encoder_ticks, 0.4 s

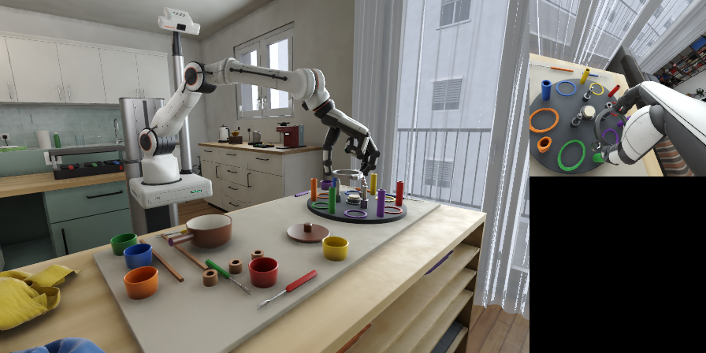R joints -25 43 60 10 54 -57, 735 409 160, 0 -1 -100, 57 82 -1, 92, tips 21 10 177, 34 123 178, 9 123 178, -14 60 80, -31 59 72. Torso joints 511. Base. Camera 1275 -280 315, -81 56 -20, 57 82 -3
1763,2540,2734,2161,2663,1398,92,21,10,177,34,123,178,9,123,178,-14,60,80,-31,59,72,511,0,0,2048

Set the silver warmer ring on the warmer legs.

1700,2598,2655,2151,2682,1407,78,22,28,177,33,115,178,9,112,177,-14,61,79,-30,59,73,511,0,0,2048
